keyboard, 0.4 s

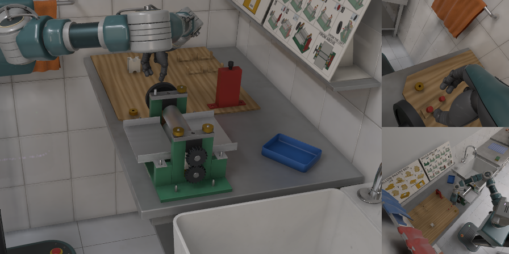R -71 724 1529, -1 100 0, -74 -1 68, 38, tips 15 21 124, 24 73 125, 6 74 125, -10 40 66, -22 40 59. Base. Camera 1739, 3 51 86, 100 -6 0

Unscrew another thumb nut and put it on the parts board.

> d44 r34 s23 k1 e38
